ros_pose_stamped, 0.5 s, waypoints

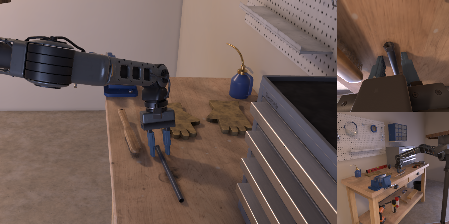R 664 -500 897, -13 -27 -95, 77 -64 8, 34. Camera -250 -1123 1571, 75 50 -44, 58 -81 8
pose: {position: {x: 0.6642, y: -0.5005, z: 0.8974}, orientation: {x: 0.898, y: 0.414, z: -0.116, w: 0.098}}
gripper: {position: 0.0344}

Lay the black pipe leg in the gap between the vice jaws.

pose: {position: {x: 0.6644, y: -0.5003, z: 0.8975}, orientation: {x: 0.898, y: 0.414, z: -0.116, w: 0.099}}
gripper: {position: 0.0003}
